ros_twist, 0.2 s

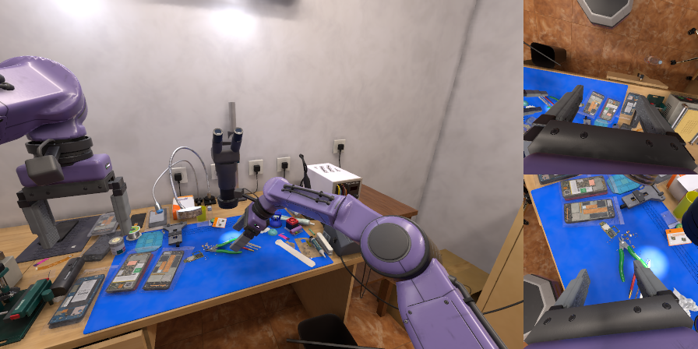R 716 -148 97, 30 55 -78, 94 -31 14, 79. L 517 137 312, 0 0 -100, 0 100 0, 94. Camera 138 -31 519, 89 -31 -34, -33 -94 0

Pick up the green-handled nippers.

right_twist: {linear: {x: 0.096, y: 0.034, z: -0.090}, angular: {x: 0.27, y: 0.13, z: -0.67}}
right_gripper: {position: 0.075}
left_twist: {linear: {x: 0.000, y: 0.000, z: 0.000}, angular: {x: 0.00, y: 0.00, z: 0.00}}
left_gripper: {position: 0.094}
